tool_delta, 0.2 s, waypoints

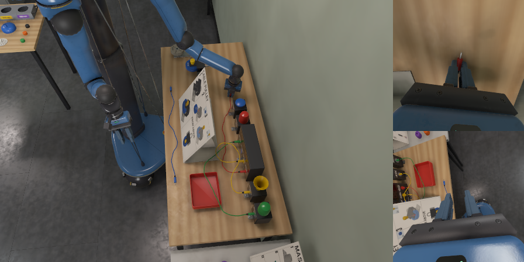R -297 1066 630, 23 90 -37, -97 19 -15, 30. L 204 1365 1121, -5 99 12, 98 6 -16, 10. Base. Camera 1379, 0 85 53, 100 0 0

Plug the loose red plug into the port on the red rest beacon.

R500500500 L486500448504501510490 B500500500
